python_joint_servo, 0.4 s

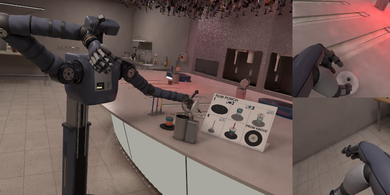R joints 2 124 40 137 -98 72 -27, 448 -236 487, 71 43 -56, 48 -87 -7, 96, tips 15 -12 123, 21 106 124, 4 106 125, -13 107 122, -28 104 102. L joints -13 59 28 54 4 -48 131, 296 923 60, 54 52 -66, 70 -72 0, 26, tips 15 -17 125, 15 -74 126, 6 -43 74, -10 -40 66, -21 -40 59. Torso joints 791. Base. Camera 1119 -877 584, -60 77 -23, 77 63 10
right.servo_j([0.031, 2.167, 0.692, 2.399, -1.712, 1.253, -0.468])
right.gripper.move(0.096)
right.move_thumb(0.015, -0.012, 0.123)
right.move_index(0.021, 0.106, 0.124)
right.move_middle(0.004, 0.106, 0.125)
right.move_ring(-0.013, 0.107, 0.122)
right.move_little(-0.028, 0.104, 0.102)
left.servo_j([-0.219, 1.025, 0.493, 0.949, 0.076, -0.840, 2.294])
left.gripper.move(0.026)
left.move_thumb(0.015, -0.017, 0.125)
left.move_index(0.015, -0.074, 0.126)
left.move_middle(0.006, -0.043, 0.074)
left.move_ring(-0.010, -0.040, 0.066)
left.move_little(-0.021, -0.040, 0.059)
torso.move(0.791)
base.move(0.000, 0.000, 0.000)

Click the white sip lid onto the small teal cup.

left.servo_j([-0.009, 1.017, 0.352, 0.742, 0.010, -0.730, 2.295])
left.move_thumb(0.015, -0.018, 0.125)
left.move_index(0.015, -0.075, 0.126)
left.move_middle(0.006, -0.043, 0.075)
left.move_ring(-0.010, -0.040, 0.067)
left.move_little(-0.021, -0.039, 0.059)
